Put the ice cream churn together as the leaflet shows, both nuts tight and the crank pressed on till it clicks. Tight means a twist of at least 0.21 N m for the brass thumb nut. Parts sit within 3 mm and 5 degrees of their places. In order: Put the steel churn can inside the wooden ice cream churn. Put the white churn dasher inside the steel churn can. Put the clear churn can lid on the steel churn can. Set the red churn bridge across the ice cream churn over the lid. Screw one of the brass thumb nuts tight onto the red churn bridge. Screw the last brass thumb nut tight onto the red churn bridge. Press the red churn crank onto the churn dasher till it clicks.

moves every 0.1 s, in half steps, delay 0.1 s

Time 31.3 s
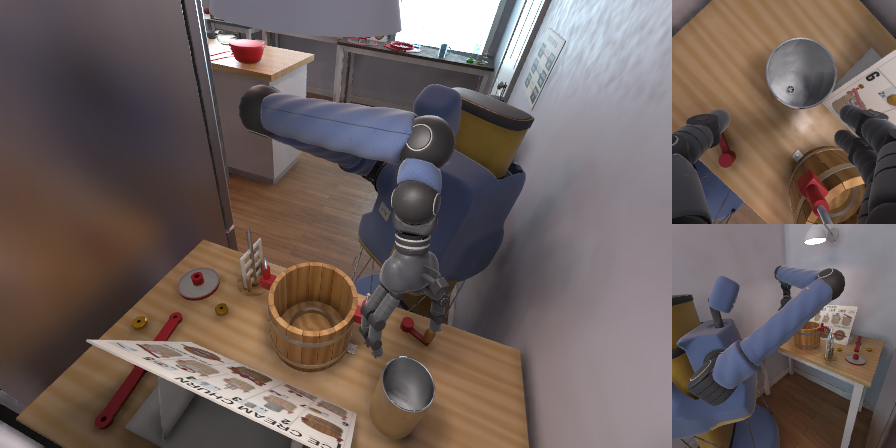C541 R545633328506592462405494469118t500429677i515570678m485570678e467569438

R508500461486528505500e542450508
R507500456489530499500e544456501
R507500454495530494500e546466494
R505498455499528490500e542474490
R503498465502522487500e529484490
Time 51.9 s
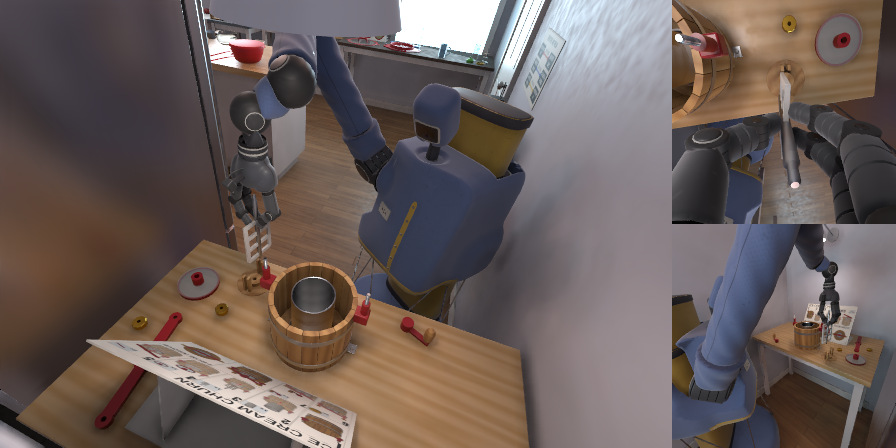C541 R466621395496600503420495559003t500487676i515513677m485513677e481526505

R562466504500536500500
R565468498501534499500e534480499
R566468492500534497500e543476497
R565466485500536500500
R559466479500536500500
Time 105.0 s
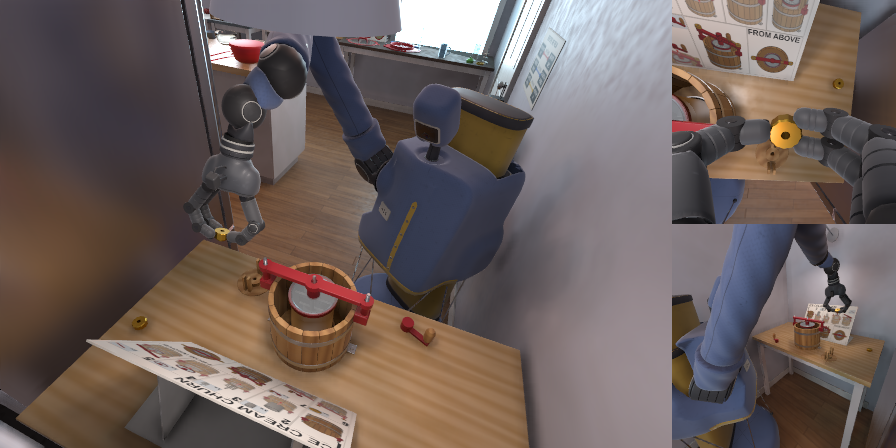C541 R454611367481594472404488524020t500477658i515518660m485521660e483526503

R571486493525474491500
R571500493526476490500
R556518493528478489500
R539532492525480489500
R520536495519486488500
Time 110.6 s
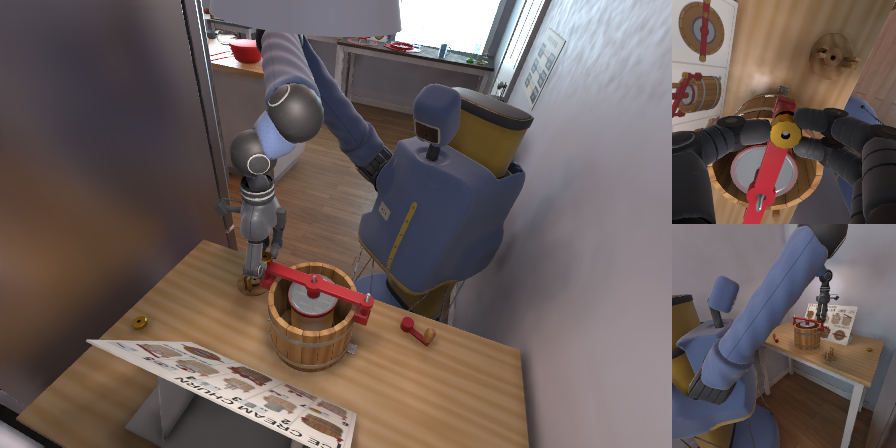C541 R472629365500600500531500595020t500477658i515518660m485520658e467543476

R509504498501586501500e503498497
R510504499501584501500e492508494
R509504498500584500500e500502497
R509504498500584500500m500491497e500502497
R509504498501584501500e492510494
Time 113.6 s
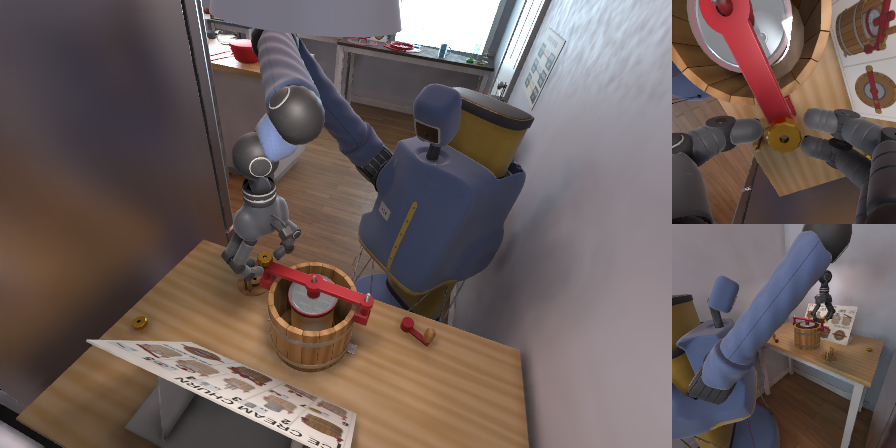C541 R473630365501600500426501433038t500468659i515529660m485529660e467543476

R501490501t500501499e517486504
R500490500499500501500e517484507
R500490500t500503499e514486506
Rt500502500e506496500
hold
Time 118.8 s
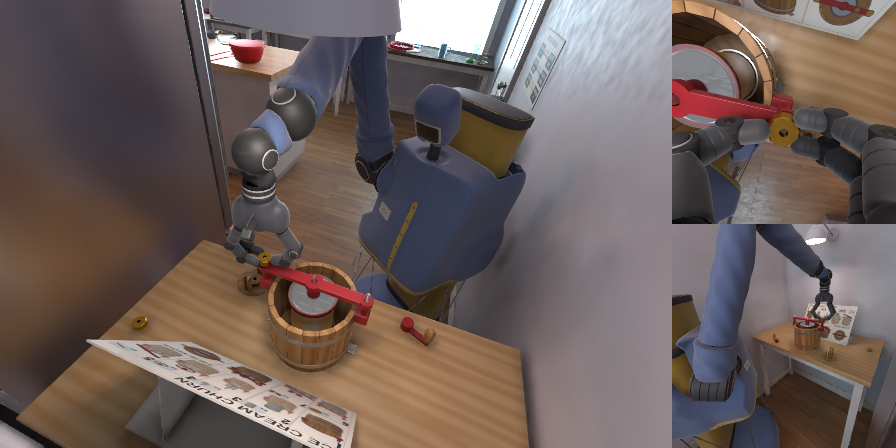C541 R472628366500600500408500538020t500475658i515518660m485517660e516517479

R503498500500604500500
R501498499500604500500
R501498499500602500500
R503498500500604500500
R501498499501604501500
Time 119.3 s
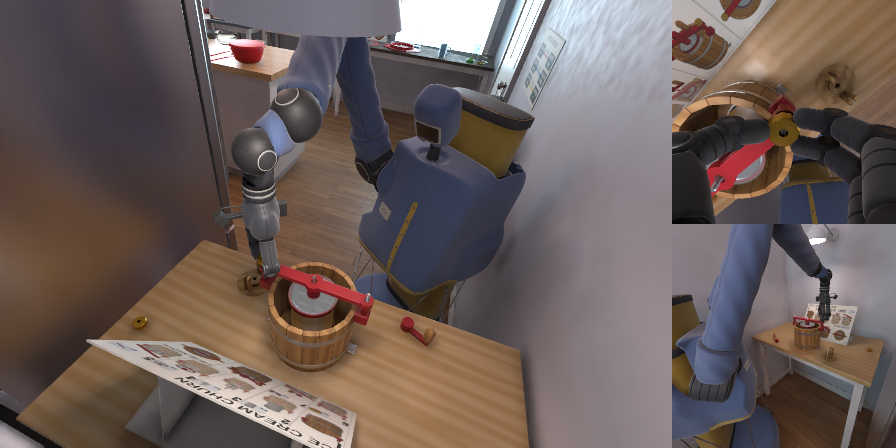C541 R472628366500600500482500598019t500475658i515518660m485517660e502521481

R501498499501604501500
R501498499499604501500e455522495
R501498499499604501500
R503498500500604500500
R501498499500602500500
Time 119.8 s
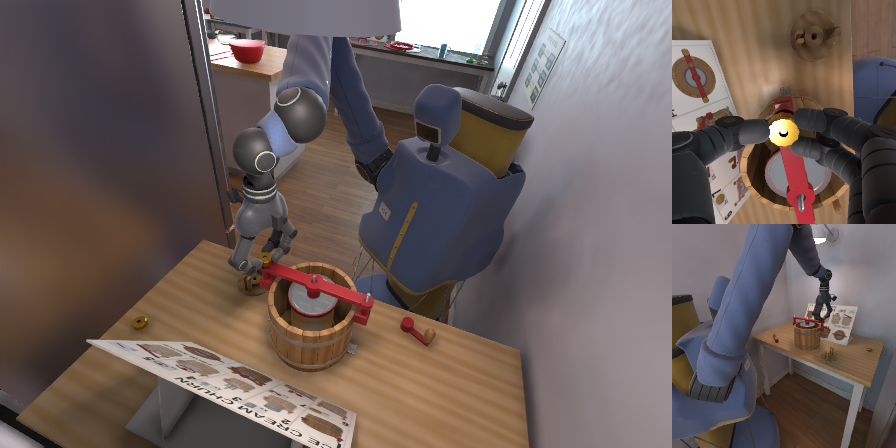C541 R472628366500600500573501568019t500475658i515518660m485517660e489527481

R501498499500602500500e460526488
R501498499500604500500
R503498500500604500500
R503498500500602500500e467526487
R501500499500600500500
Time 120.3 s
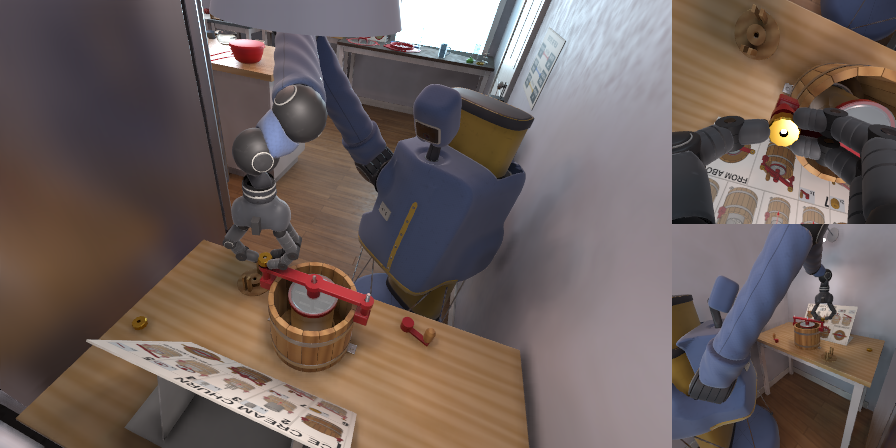C541 R472628366500600500597500476019t500476658i515518660m485518660e478534479

R503498500501600501500
R503498500500598500500e471524486
R503500500500598500500
R503500500500598500500
R503498500500594500500e478522487
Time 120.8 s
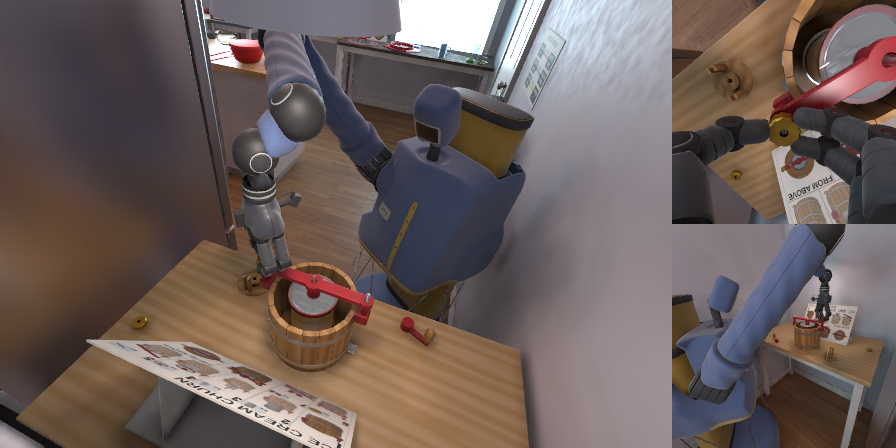C541 R472629366500600500537500407019t500476658i515518660m485518660e469541477

R503498500501588501500e493508493
R503500500501584501500e504498496
R503500500499584501500e497504497
R503498500499584501500e489510497
R503498500500564500500t500507497i500494497m500494497e500500497
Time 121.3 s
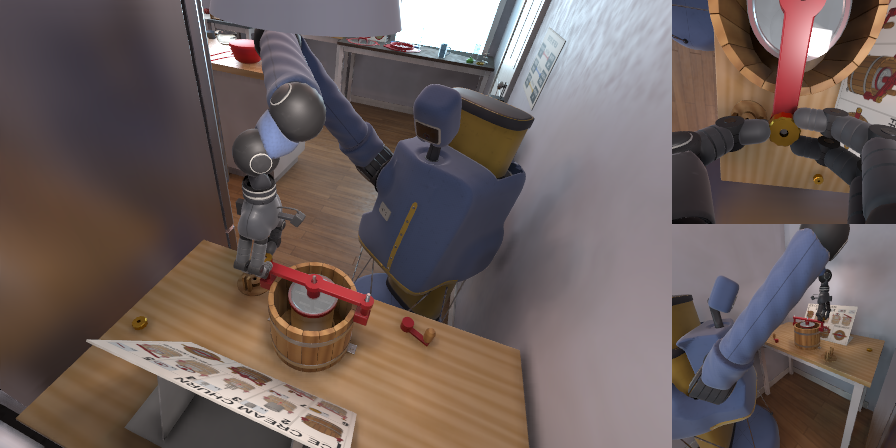C541 R472629366500600500457500410019t500476658i515518660m485518660e467543477

R503498500500532500500t500501500i500499500m500499500e511490501
R504498499500510500500t500499500i500501500m500501500
Rt500497500i500502500m500502500
Rt500496499i500503499m500503499
Rt500493500i500509500m500510500
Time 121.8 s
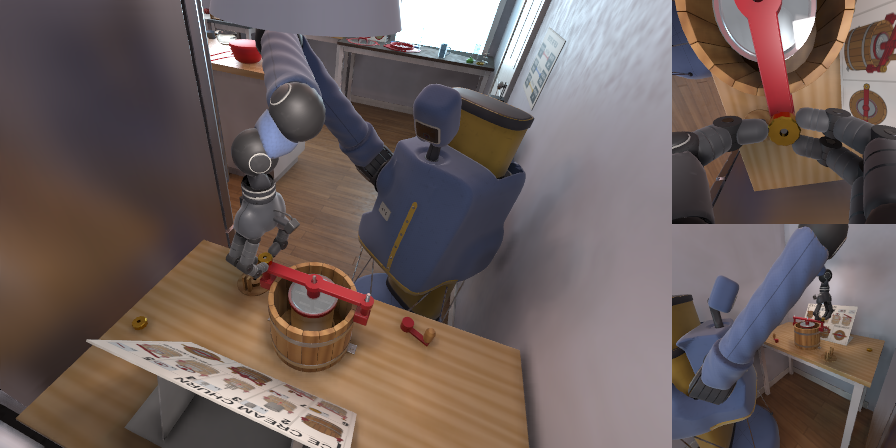C541 R472629366500600500444500417026t500472658i515521660m485520660e469541477

Rt500495500i500510500m500510500
R503498500t500499500i500506500m500506500
hold
R501498499500480500500e525478504
R503498497500442500500e548462508
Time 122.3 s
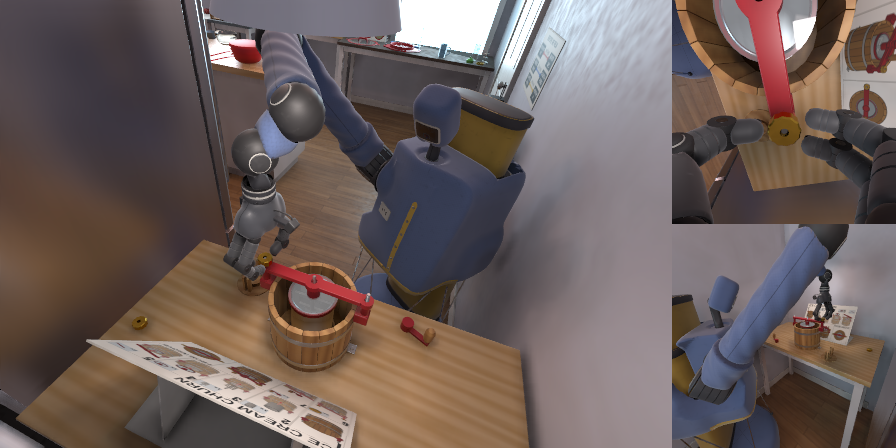C541 R472629366500600500449500414037t500469658i515529660m485529660e471539477

R506496500500414500500
R503498500500404500500e532476509
R500498500500402500500
R503498500500408500500
R503498500500416500500
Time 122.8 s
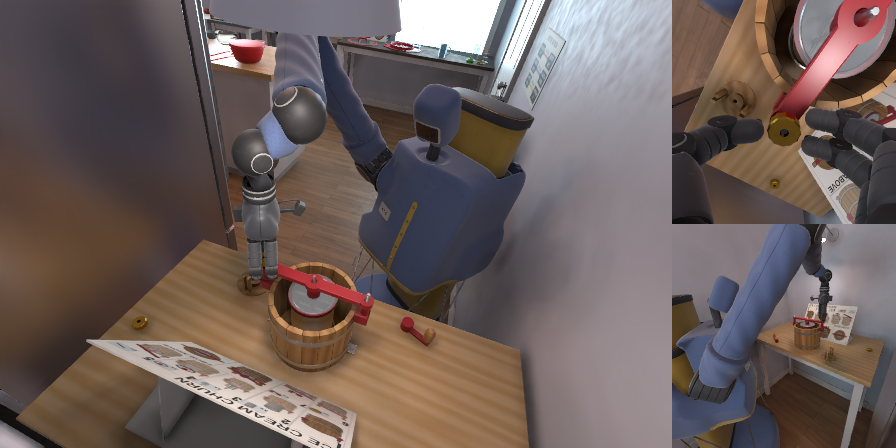C541 R472629366500600500533500406037t500469658i515529660m485529660e482531479

R501498499500412500500
R503498500500404500500
R503498500500398500500
R504496499500394500500e544478501
R503498497500394500500
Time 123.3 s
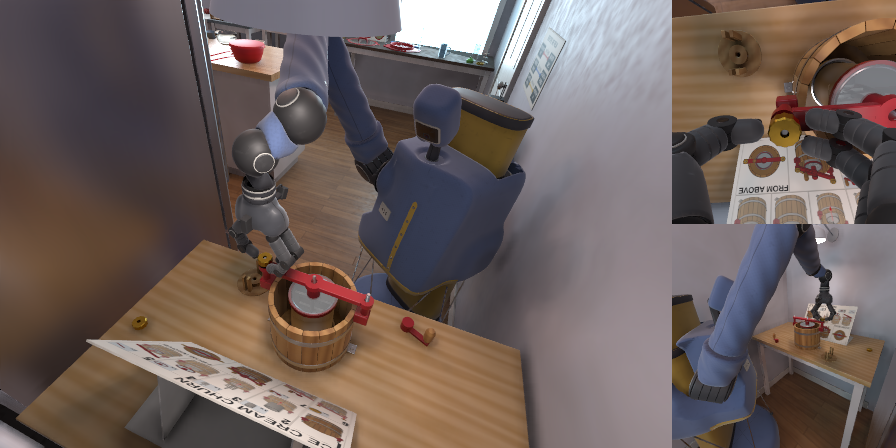C541 R472629366500600500596500471037t500469658i515529660m485529660e491526480

R501496499500394500500
R501496501500394500500e545478500
R503498500500394500500
R504498499500396500500
R501498499500394500500e546484494
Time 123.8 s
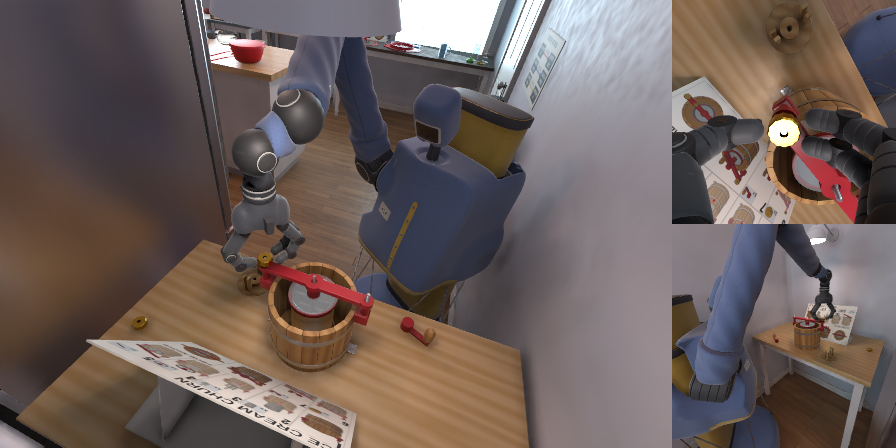C541 R472629366500600500575500566037t500469658i515529660m485529660e504520480

R501498499500394500500
R503496500500394500500
R503498500500394500500
R503498500500394500500e546492488
R503498500500398500500
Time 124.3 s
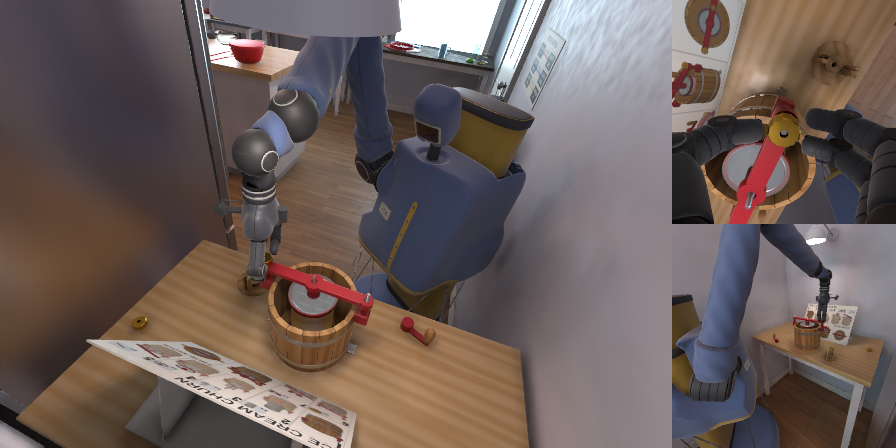C541 R472629366500600500492500600037t500469658i515529660m485529660e515517478

R503496500500402500500
R501496499500404500500
R501498499501406499500e509500492
R503498500501408499500e490502498
R503500500499408499500e492502500
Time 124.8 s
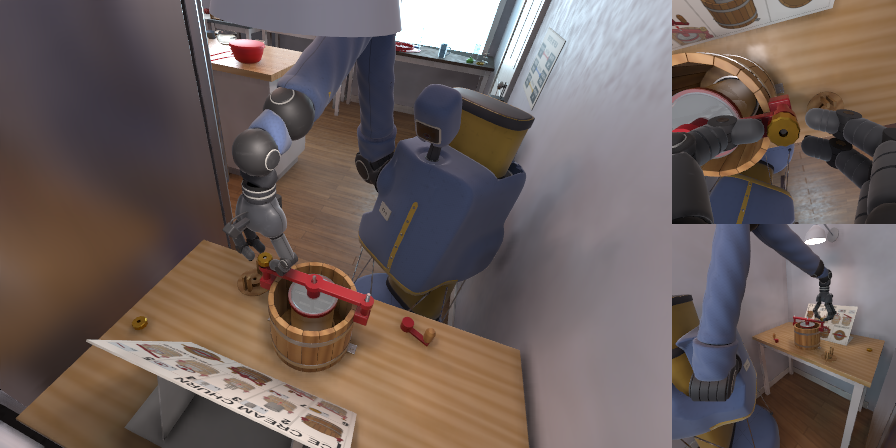C541 R472629366500600500411499545037t500469658i515529660m485529660e525515475

R503498500500408500500t500502500i500498500m500498500e496502498
R503496500500410500500t500511500i500490500m500490500e495502497
R503498497500408500500t500512500i500488500m500488500e496502496
R501498499500426500500t500499500i500500499m500500499e496502496
R500498500501464501500t500501497i500501498m500501498
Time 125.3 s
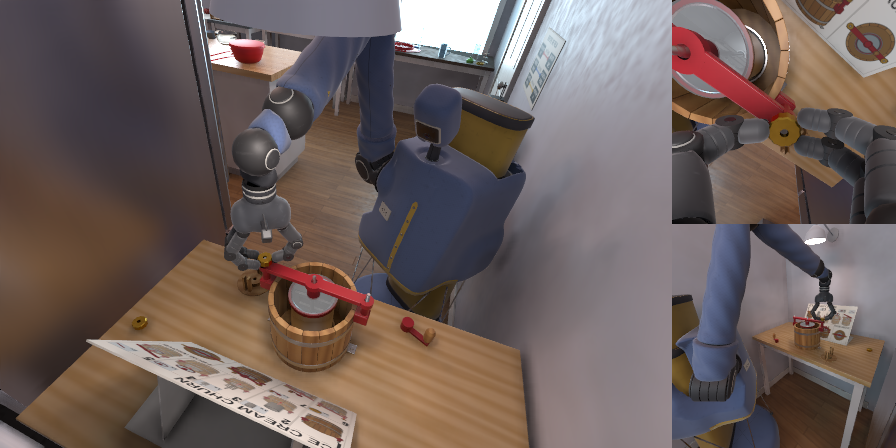C541 R472628366500600500407500464024t500475659i515521660m485521660e525515476

R500500500500490500500t500507495i500498497m500497497
Rt500513493i500492496m500492496
hold
Rt500514494i500491497m500490497
R501496499500522500500
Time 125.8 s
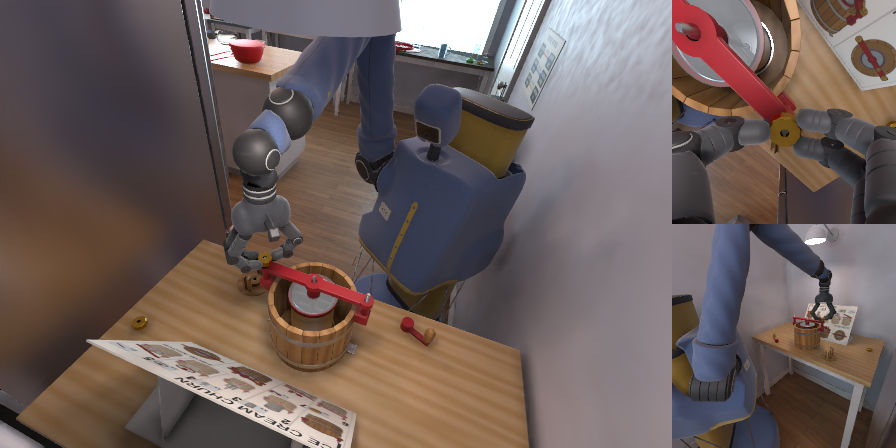C541 R472629366500600500408500460021t500476657i515521658m485520658e526515476

R501496499500564500500i500490497
R500498497500596500500m500490496
R499498499500608500500
R500498500500608500500
R500500500499608499500
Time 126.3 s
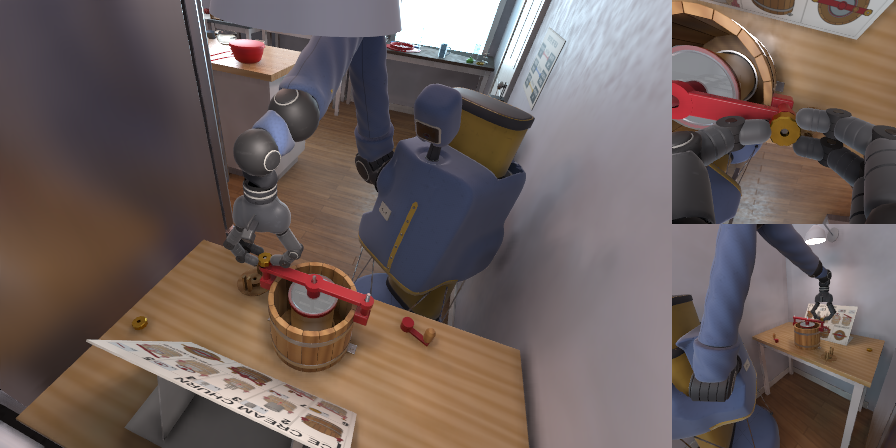C541 R472629366499600500408499539021t500476658i515520659m485520659e516517479

R500500500499610499500
R500500500499610499500
R500500500500608500500
R500500500500608500500
R500500500500610500500
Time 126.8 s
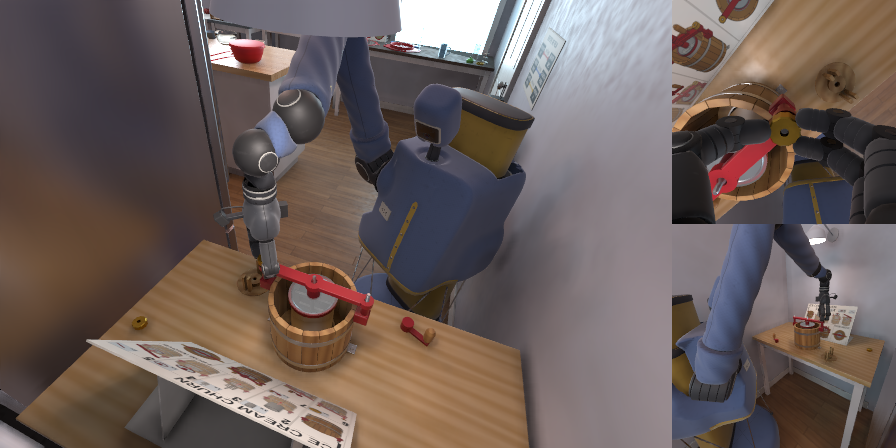C541 R472629366499600500485499599021t500476658i515520659m485520659e501521480

R501500501497608500500
R501500501497608500500
R501500501499608501500e451526496
R503500500500608500500
R503500500499608501500
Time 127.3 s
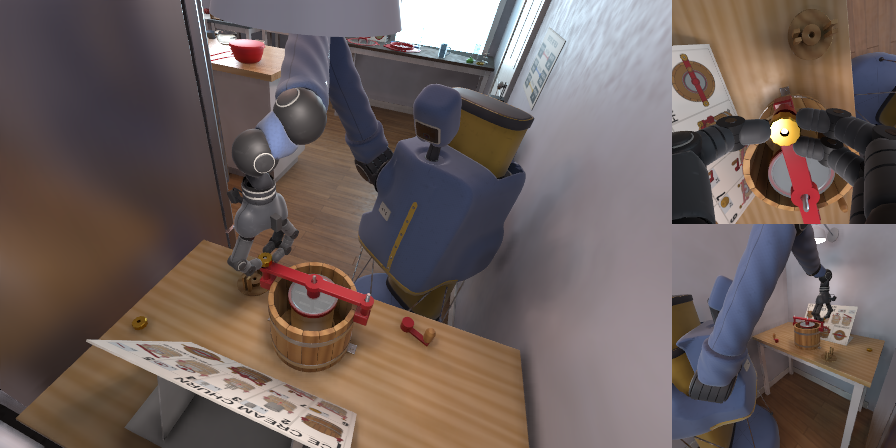C541 R472629366500600500576500564021t500476658i515520659m485520659e487528480

R503500500499606501500e455528495
R503500500499604501500
R503500500500604503500
R503500500500602503500e465526488
R503500500501600501500
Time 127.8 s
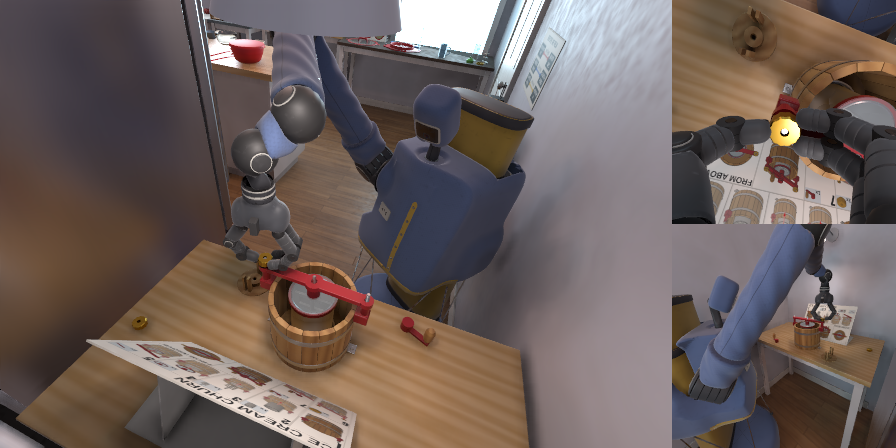C541 R472629366500600500596500471021t500476658i515520659m485520659e476535479

R503500500501600501500
R504500499500602503500e471526491
R504500499500600503500
R504500499501596501500
R504500499501592501500e496506493
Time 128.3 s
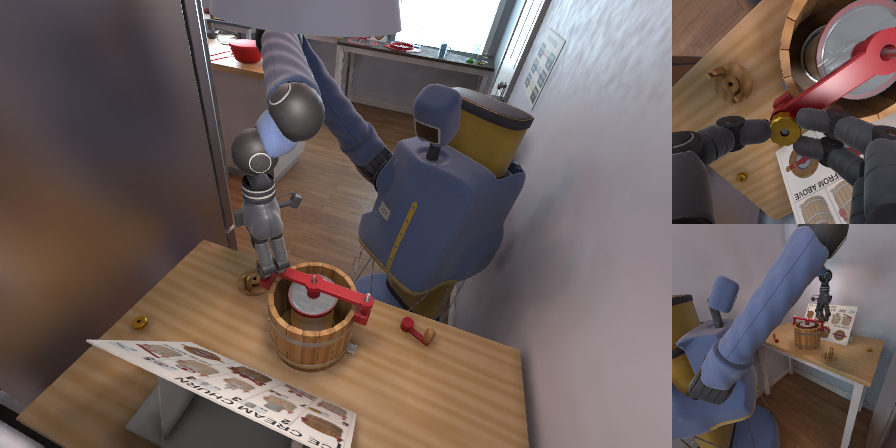C541 R472629366500600500532500405021t500476658i515521659m485520659e467543477

R504500499501588501500e510494496
R504500499501584501500
R504500499501584501500e495508491
R503500497501580501500t500511495i500492496m500492496e510494496
R503500497501554501500t500504498i500497499m500497499e516488497
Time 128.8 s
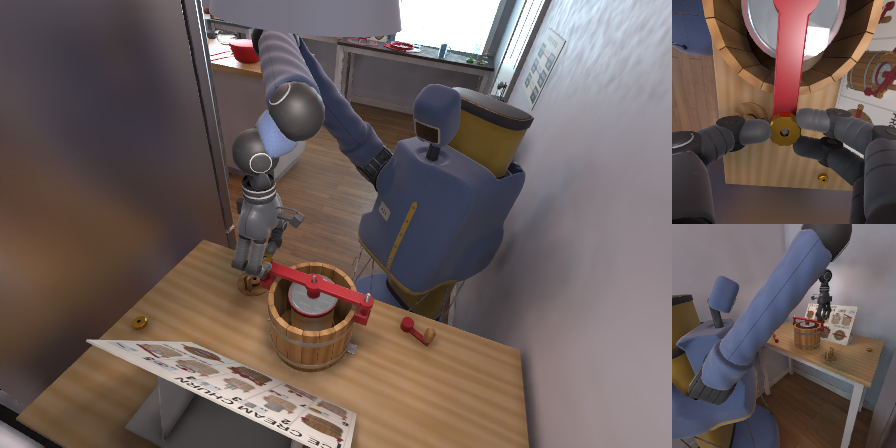C541 R472629366500600500453499412021t500476658i515520659m485520659e468542477

R503500497501524499500t500499500i500501500m500501500e514490498
R501500499501506499500t500498500i500502500m500502500
Rt500497500i500504500m500504500
Rt500496500i500505500m500505500
Rt500495501i500506501m500506501
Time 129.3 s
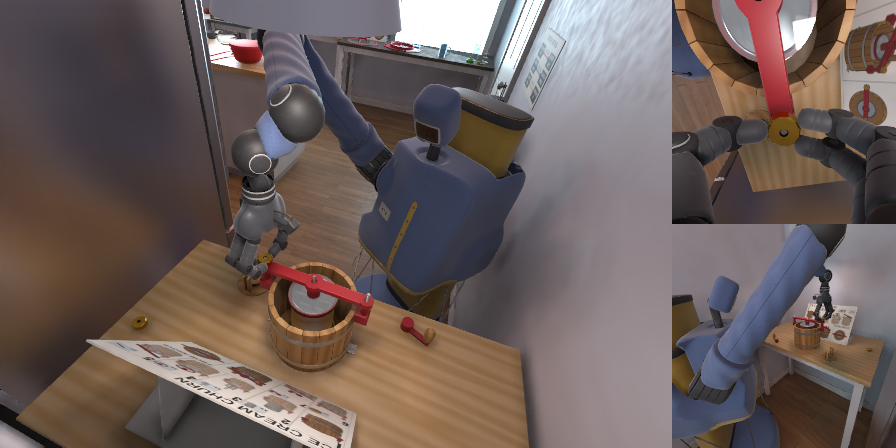C541 R472629366500600500444500417027t500473658i515523659m485523659e470540477

Rt500496500m500505501
Rt500499500i500503501
R504498499500496500500
R504498499500464500500e532474506
R503498500500428500500e551460509
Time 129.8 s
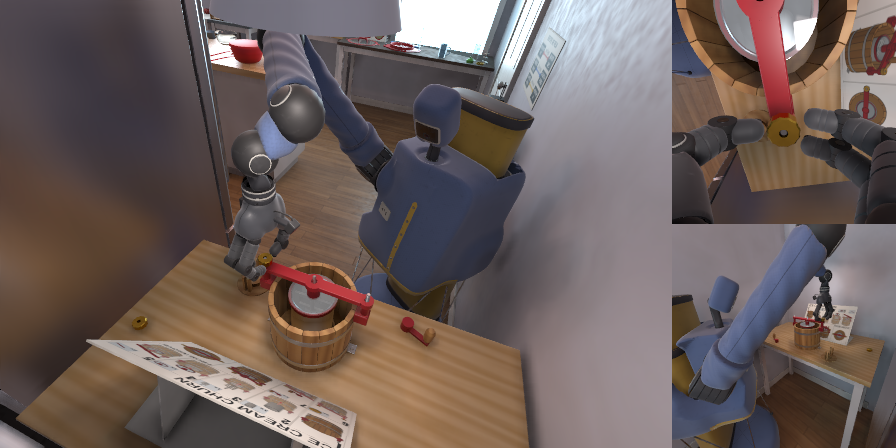C541 R472629366500600500454501411036t500469658i515528660m485528660e473538478

R504494502500408500500i500501500
R501496499500402500500e532476506
R500498500500404500500e522484504
R503498500500412500500
R501498499500416500500
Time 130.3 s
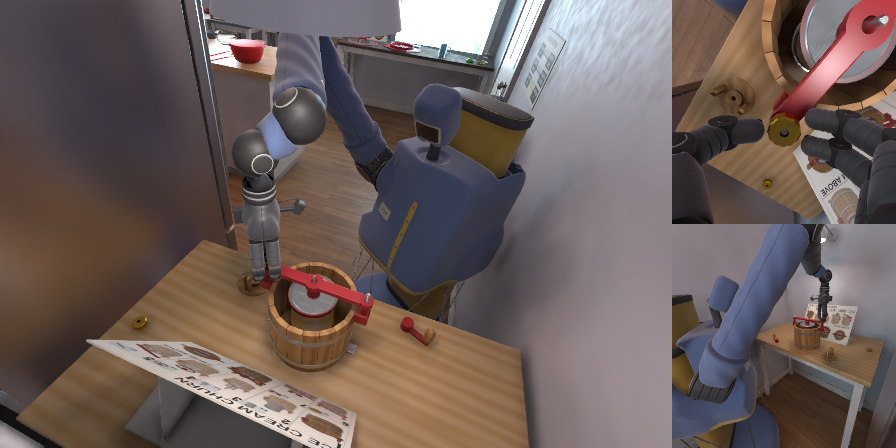C541 R472629366500600500540500408036t500470658i515529660m485528660e482531479

R503498500500408500500e534480502
R504498499500400500500
R504496499500394500500
R503498500500394500500e544476501
R501498499500396500500
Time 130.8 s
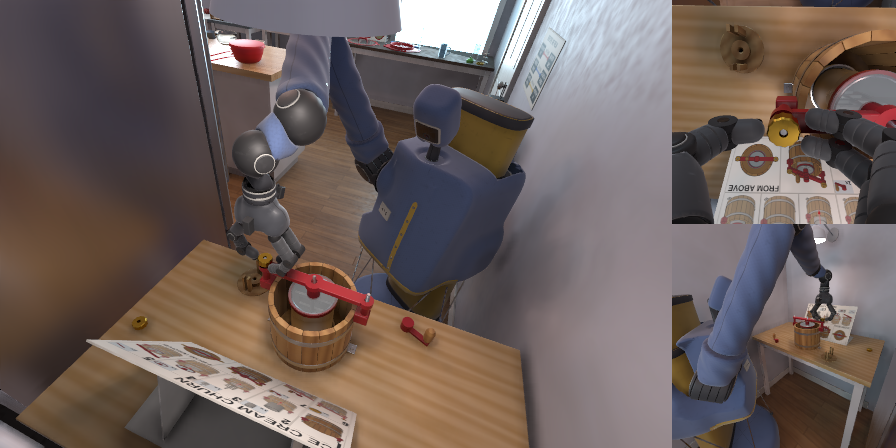C541 R472629366500600500598500480036t500470658i515529660m485528660e494525480

R503496500500394500500
R503498500500394500500e545482500
R501498499500394500500
R503496500500394500500
R503498500500394500500e546486494
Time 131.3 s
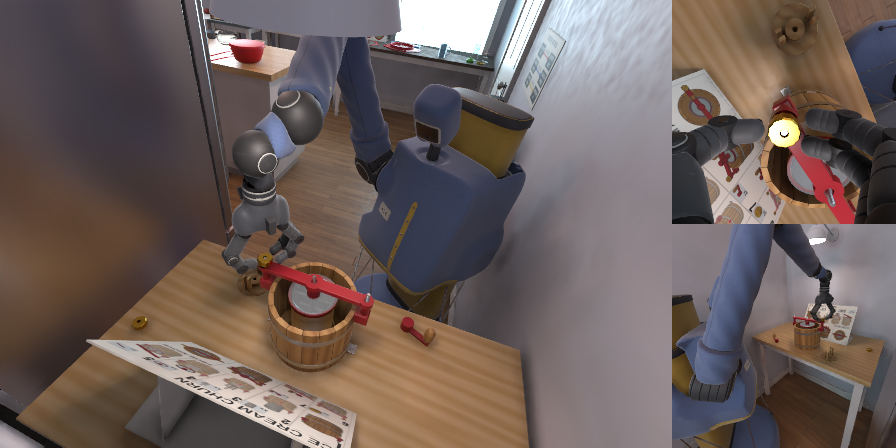C541 R472629366500600501568500573036t500470658i515529660m485528660e507519480

R503498500500394500500
R503498500500394500500
R501496499499396499500e543492488
R501498499500396500500
R503498500500400500500
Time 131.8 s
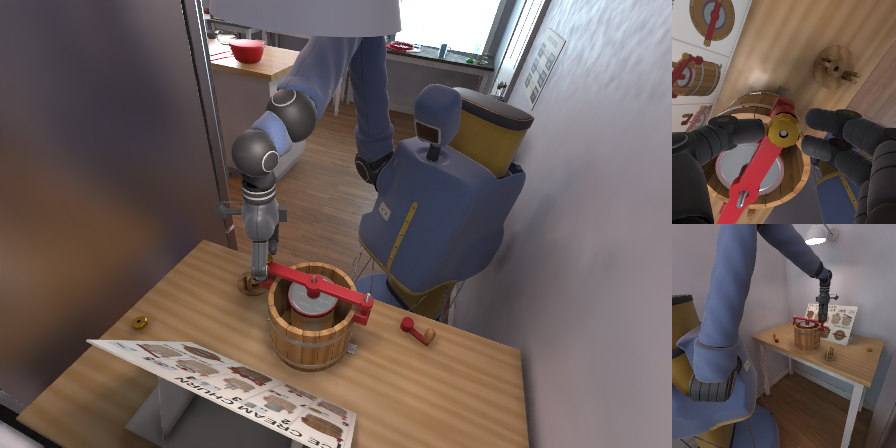C541 R472629366500600500474500597036t500470658i515529660m485528660e522516477

R503496500500404500500e522498489
R501496499500408500500e505500493
R501498499501408499500e496502496
R503500500501408499500e495502497
R503500500500408500500e496502498
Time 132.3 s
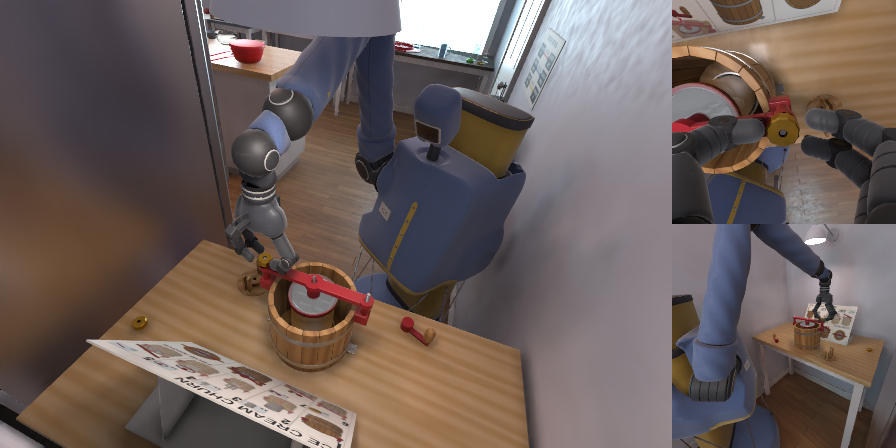C541 R472629366500600500408500539036t500470658i515529660m485528660e525516475

R504498499500408500500t500504500i500496500m500496500e496502498
R504496499500408500500t500512500i500488500m500488500e495502497
R501498499500410500500i500488500e495502497
R501498499500436500500t500500499i500500499m500500499
R500498500500474500500t500504496i500501498m500500497e496502496
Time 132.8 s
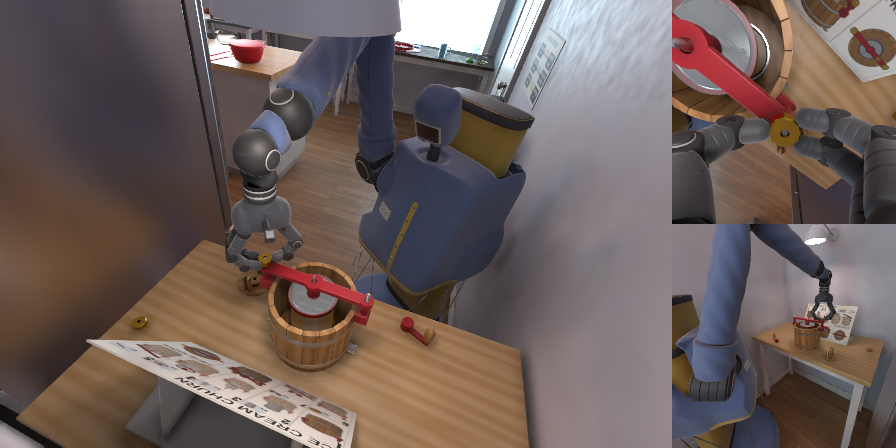C541 R473629366500600500408500461023t500475659i515521660m485521661e526515475

R500500500t500510493i500496495m500495495
Rt500512493i500493496m500492496
Rt500514494i500490497m500490497
R500496500500534500500t500514494
R500496500500578500500
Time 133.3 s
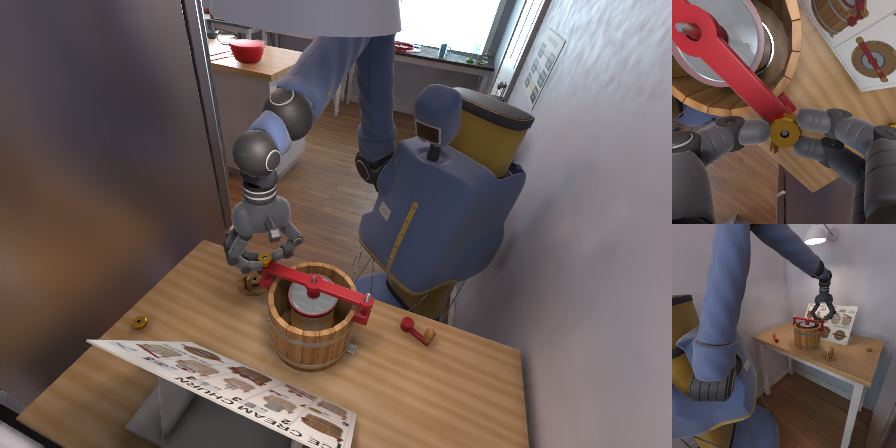C541 R473629366500600500405499468022t500476658i515521659m485521659e524515476

R500498500500602500500t500514493m500489495
R500500500500606500500
R500500500499608499500
R500500500499608499500
R501500501500608500500
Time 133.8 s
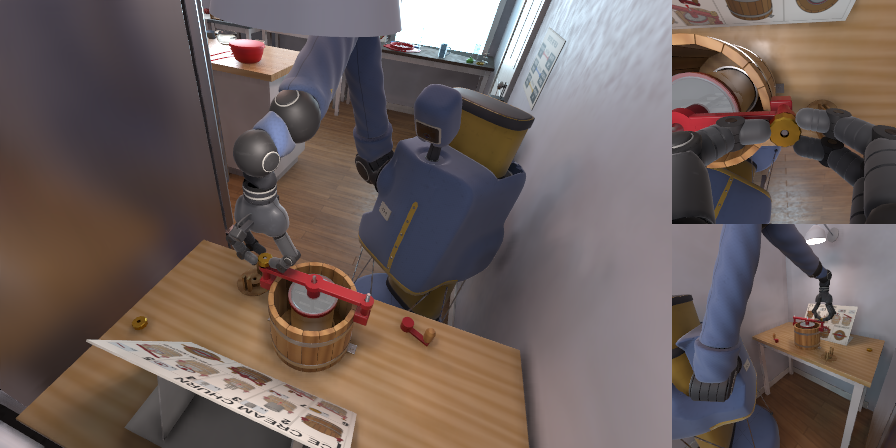C541 R472629366499600500421500562021t500476658i515520659m485520659e511518480

R501500501500608500500
R501500501499608499500
R501500501499608499500
R501500501499608499500
R503500500499608501500
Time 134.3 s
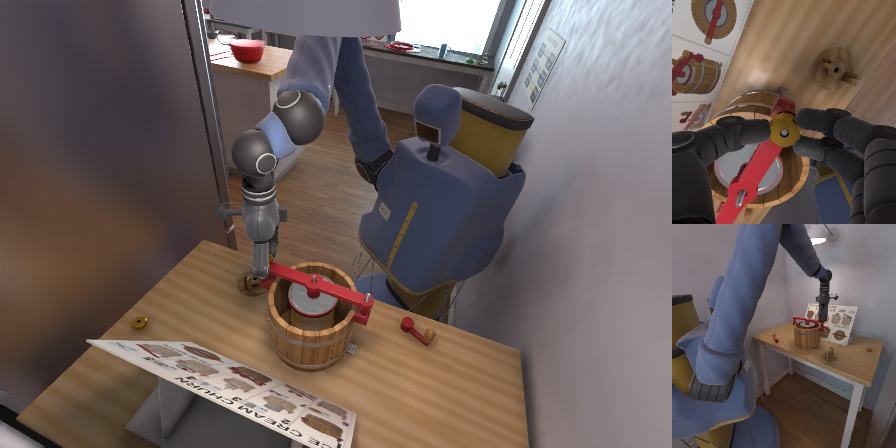C541 R472629366500600500511500599021t500476658i515520659m485521659e496523480

R503500500499608501500e452524497
R503500500499606501500
R503500500499606501500
R503500500499606501500
R503500500499606501500e455528495
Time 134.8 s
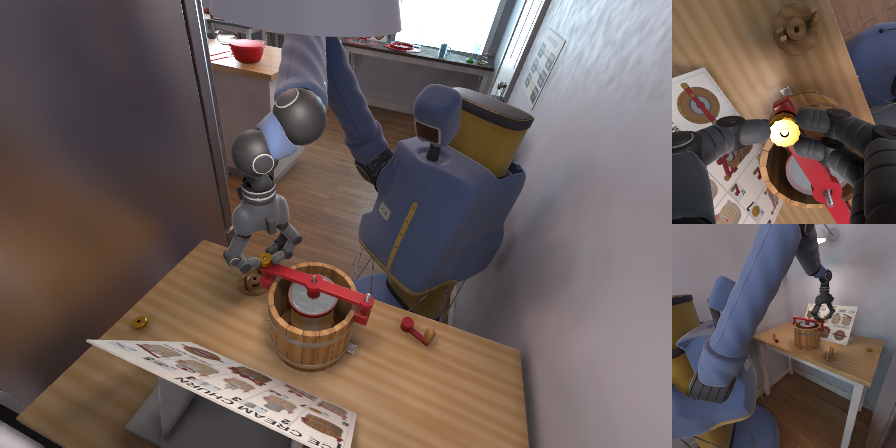C541 R472629366500600500591500542021t500476658i515520659m485521659e484530480

R504500499499604501500
R504500499499602501500
R504500499500600503500e467526490
R504500499500600503500
R504500499501598501500
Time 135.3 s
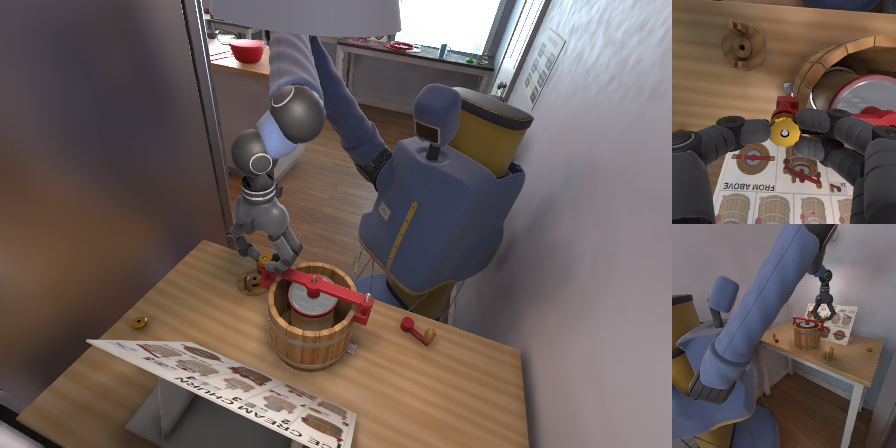C541 R472629366500600500585500448021t500476658i515520659m485521659e473537479

R503500497501596501500e475524487
R503500497500596503500
R503500497500594503500e481522488
R503500497501590501500e503502492
R503500497501586501500e507496493
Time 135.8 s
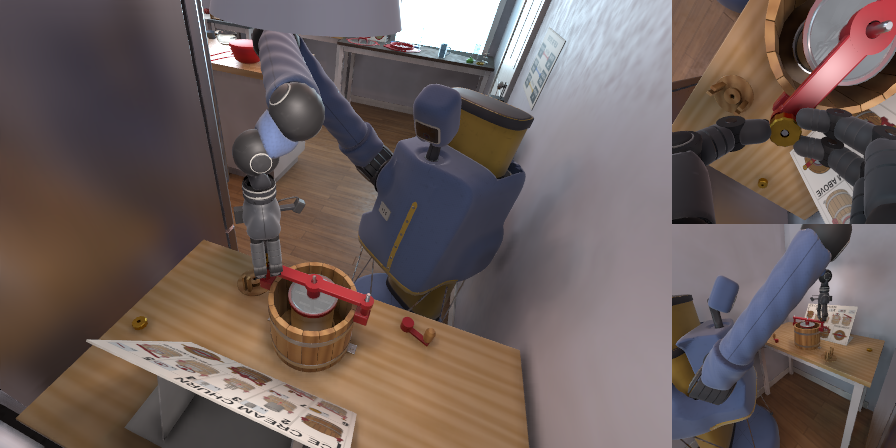C541 R472629366500600499511499401021t500476658i515521659m485521659e468542477

R501500499501584501500
R501500499501586501500e498506491
R501500499501578501500t500510496i500493497m500492497e513490496
R501500499501548499500t500503499i500498499m500498499e517488498
R501500499501518499500t500499500i500501500m500501500
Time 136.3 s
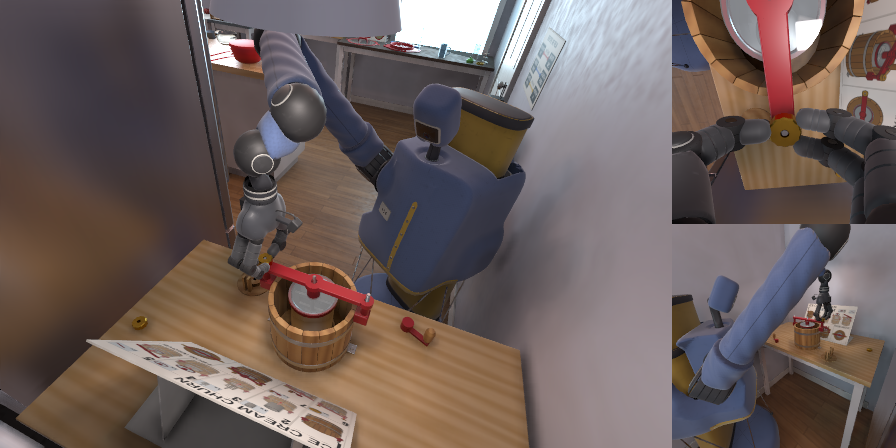C541 R472629366500600500445500417022t500476658i515521659m485521659e469541477

Rt500498499i500503500m500503500
Rt500497499i500504500m500504500e506496498
Rt500496500i500505500m500505500
Rt500495501i500505501m500505501
Ri500504501m500504501
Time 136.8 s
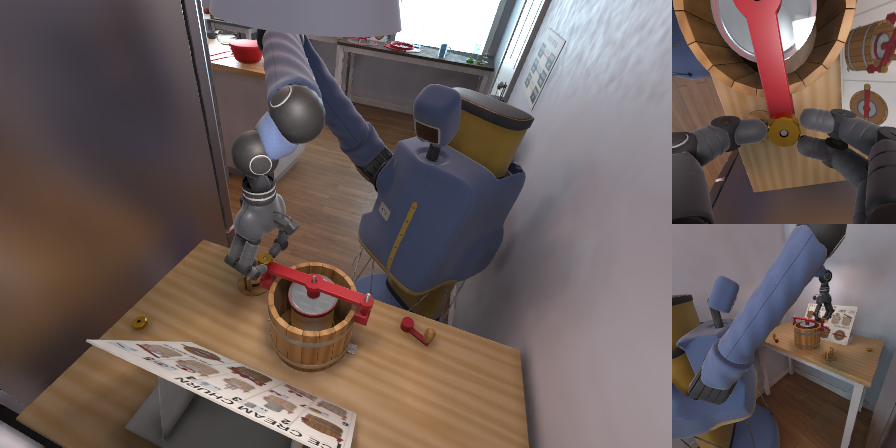C541 R472629366500600500443500418033t500471658i515526659m485526659e470540477

Rt500499501i500503501
R503498500500490500500e508492500
R503498500500456500500t500501500m500501500e535470506
R504496499500422500500e545464508
R504496499500406500500
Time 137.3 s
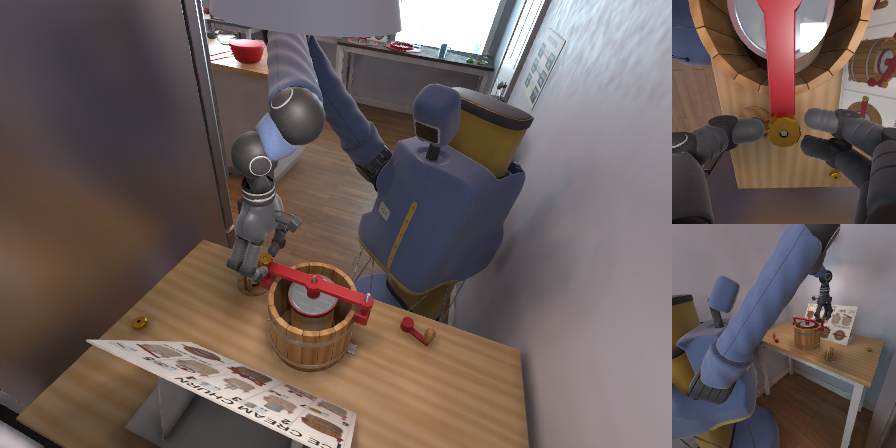C541 R472629366500600501473501404036t500470659i515529660m485529660e477535478

R501498499500402500500e531478505
R500498500500406500500e522486504
R503496500500412500500
R503498500500416500500
R503498500500408500500e532478503
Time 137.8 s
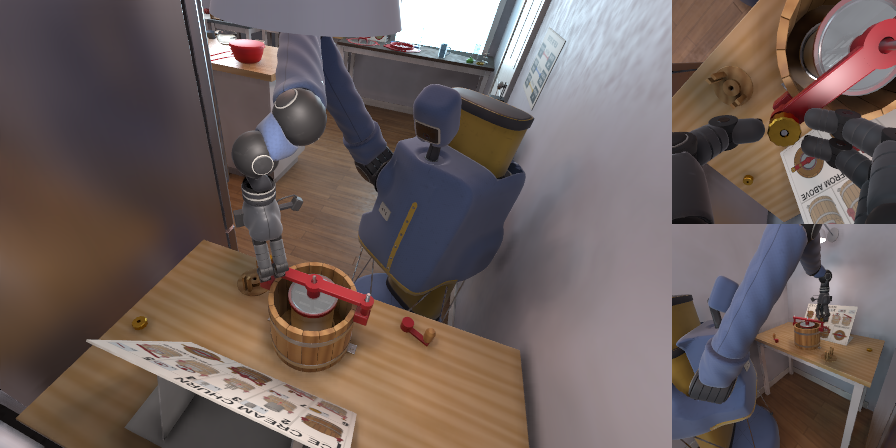C541 R472629366500600500557500418036t500470659i515529660m485529660e484530480

R503498500500398500500
R503496497500394500500e542478502
R501498499500394500500
R503498500500394500500e545478500
R503498500500394500500
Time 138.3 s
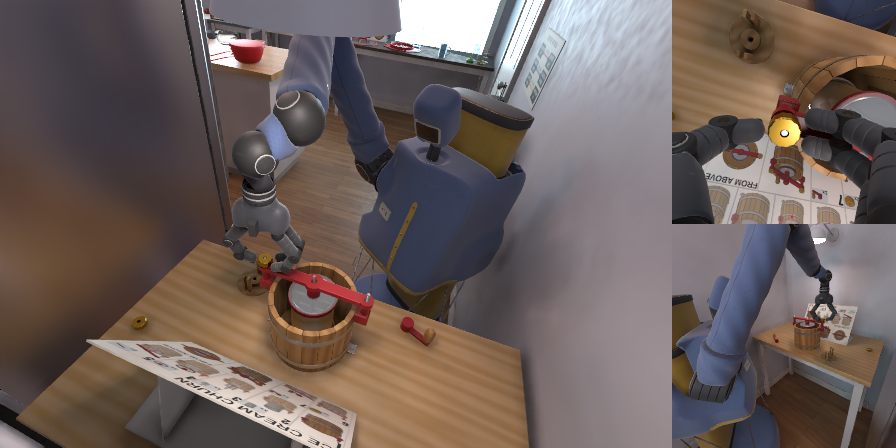C541 R472629366500600500600500504036t500470659i515529660m485529660e497523480

R504498499500394500500
R501496499500394500500e547484496
R501496499500396500500
R503498500500396500500
R503498500500394500500e544488493
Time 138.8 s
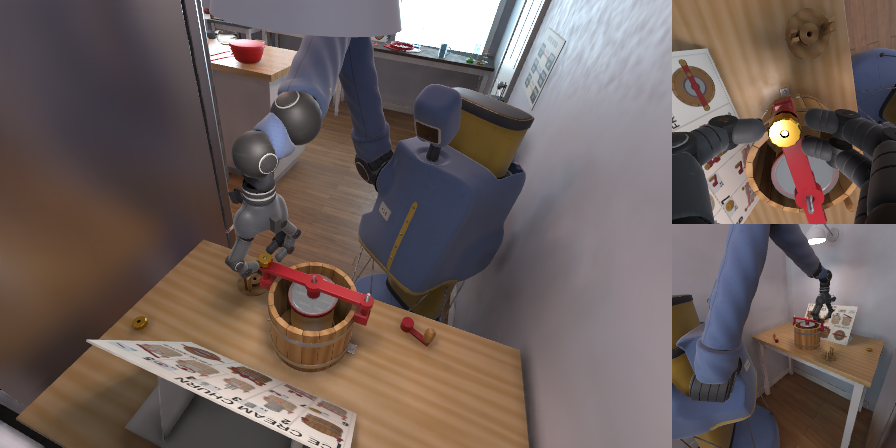C541 R472629366500600500549500587036t500470659i515529660m485529660e510518479

R503498500500394500500
R504496499500394500500
R501498499500394500500e543494485
R501498499500400500500
R503498500501406499500
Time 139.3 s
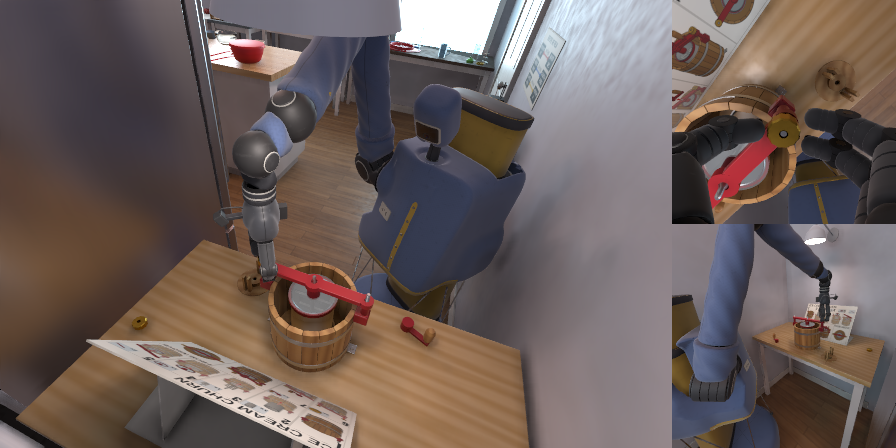C541 R472629366499600500452499588036t500470659i515529660m485529660e524516476

R503496500501408499500e505500493
R503498500499408499500e490500501
R501498499499408499500e492502500
R503498500500410500500e495502497
R504498499501408501500t500506500i500494500m500494500e495502497
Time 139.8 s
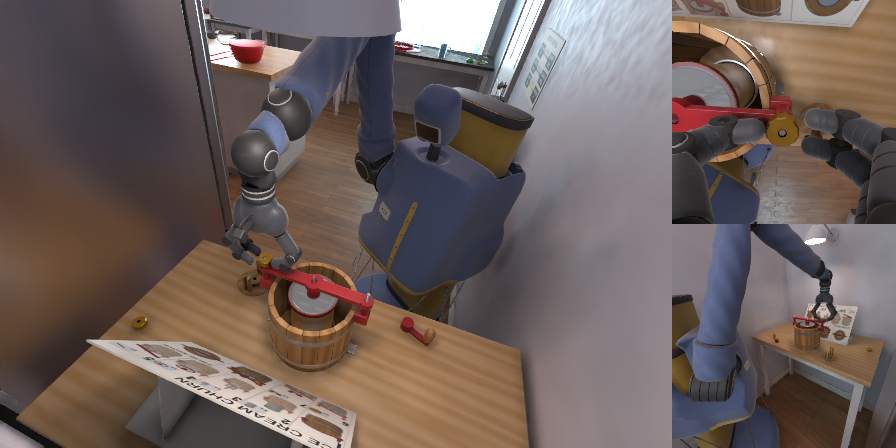C541 R472629366500600500402500519036t500470659i515529660m485529660e525516475

R504498499501406501500t500512500i500488500m500488500e495502497
R503498500500412500500t500502500i500499500m500499500e496502496
R500498500500444500500t500504497i500498498m500498498
R500498500500480500500t500510493i500495496m500495496
R501498499t500517490i500488494m500488494
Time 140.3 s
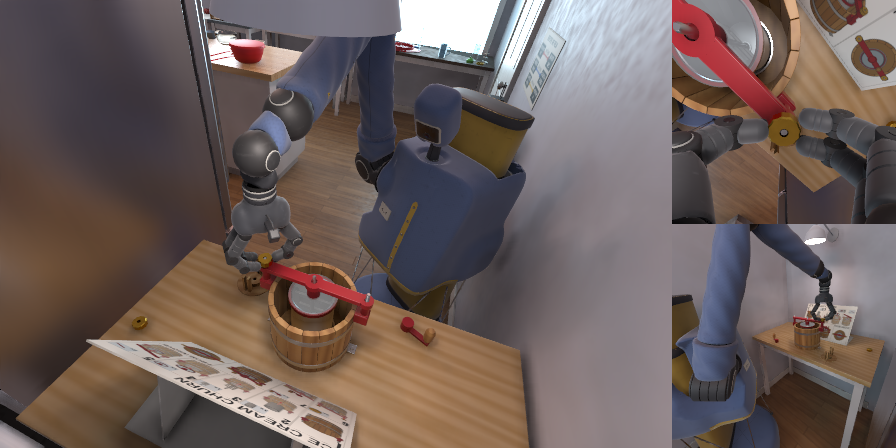C541 R473629366500600500409500458023t500476658i515521658m485521658e526515475

Rt500515491i500490495
R500496500500506500500t500518491i500487495m500487495
R500496500500542500500
R500496500500586500500
R500498500499606499500
